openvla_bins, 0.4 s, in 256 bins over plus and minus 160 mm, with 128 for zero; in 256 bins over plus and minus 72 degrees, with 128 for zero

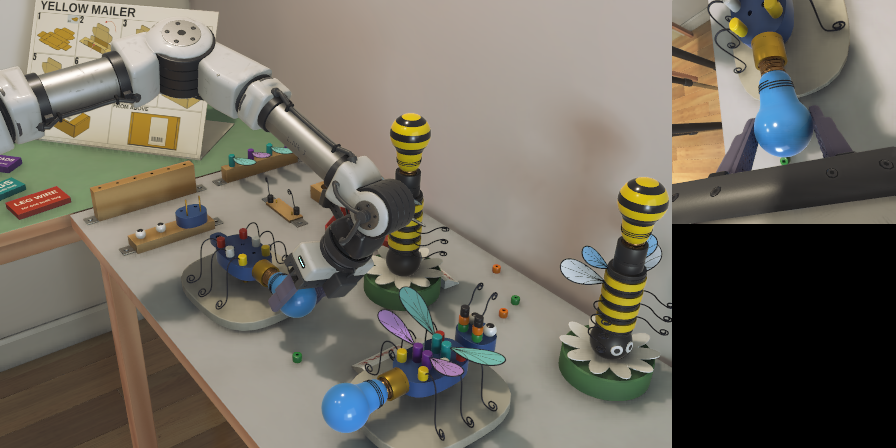R -58 108 1130, -52 57 63, 75 -4 66, 57. Base. Camera 1493, 0 -86 -51

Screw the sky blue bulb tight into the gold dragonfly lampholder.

127 128 128 119 122 138 159 128 128 128
